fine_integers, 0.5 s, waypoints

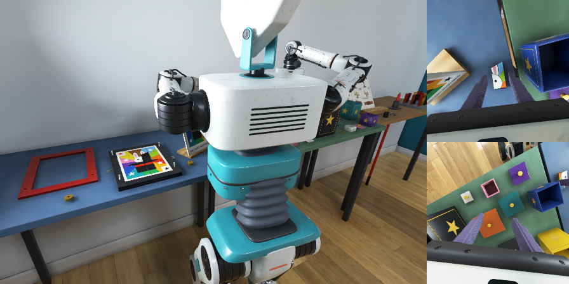R 450 -400 1028, 0 0 -100, 43 90 0, 74. L 427 -84 854, 0 0 -100, 2 -100 0, 55. Base. Camera -529 346 1323, 85 -31 -42, -33 -94 3
44972,-39991,102840,-6883,-30635,-47,7441,42670,-8366,85351,31410,344,48,5482,0,0,0

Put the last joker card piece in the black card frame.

44980,-39990,102839,-6882,-30634,-47,7441,42594,-8389,83862,31409,340,46,4382,0,0,0
